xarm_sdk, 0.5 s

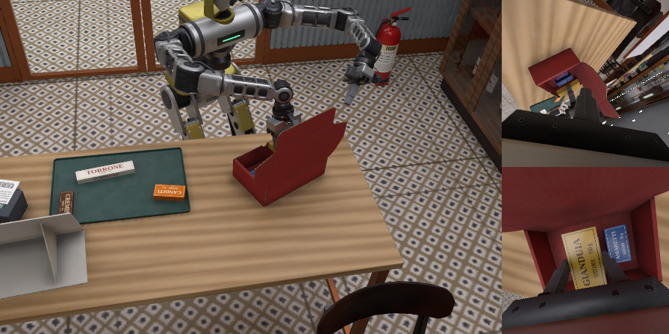R 532 -61 122, 24 0 -97, 3 -100 0, 58. L 542 190 220, 39 -73 -55, 74 -11 67, 0. Base. Camera 1503 -979 1377, -55 44 -71, 58 81 5
right.set_servo_cartesian([532.4, -61.1, 122.0, 179.8, -13.8, 1.7])
right.set_gripper_position(444)
left.set_servo_cartesian([542.0, 189.9, 219.6, 129.6, 29.7, 50.6])
left.set_gripper_position(0)
base.move(0.0, 0.0, 0.0)

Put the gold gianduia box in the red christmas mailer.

right.set_servo_cartesian([532.0, -10.5, 120.7, 180.0, -14.0, 1.8])
right.set_gripper_position(407)
left.set_servo_cartesian([541.9, 189.9, 219.5, 129.6, 29.7, 50.6])
left.set_gripper_position(4)
base.move(-0.1, 0.0, 0.0)
